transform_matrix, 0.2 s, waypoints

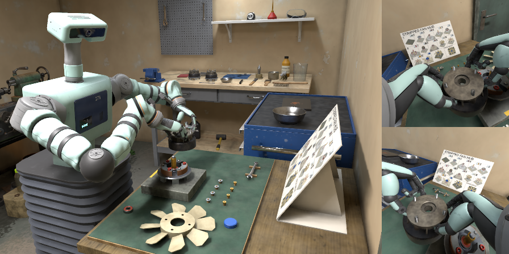R 416 84 166, -2 54 -84, 100 4 1, 24, tips 11 13 104, 13 64 105, 5 37 60. L 413 155 165, 2 -53 -85, -100 -5 1, 25, tips 11 -13 104, 13 -65 105, 5 -37 61. Base. Camera 885 -912 583, -37 87 -32, 93 37 -4
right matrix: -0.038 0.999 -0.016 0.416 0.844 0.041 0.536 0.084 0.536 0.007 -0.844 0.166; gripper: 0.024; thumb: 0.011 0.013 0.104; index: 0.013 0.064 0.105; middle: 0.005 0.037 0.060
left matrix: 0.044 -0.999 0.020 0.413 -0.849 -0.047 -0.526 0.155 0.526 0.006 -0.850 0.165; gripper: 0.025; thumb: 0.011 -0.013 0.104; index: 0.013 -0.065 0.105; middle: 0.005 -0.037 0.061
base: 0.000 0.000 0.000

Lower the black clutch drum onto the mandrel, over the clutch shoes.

right matrix: -0.030 0.999 -0.012 0.420 0.844 0.032 0.535 0.047 0.535 0.006 -0.845 0.187; gripper: 0.008; thumb: 0.013 0.019 0.104; index: 0.014 0.059 0.105; middle: 0.005 0.037 0.058
left matrix: 0.026 -1.000 0.017 0.419 -0.847 -0.031 -0.531 0.118 0.531 0.000 -0.847 0.185; gripper: 0.010; thumb: 0.013 -0.017 0.104; index: 0.013 -0.062 0.105; middle: 0.005 -0.037 0.058
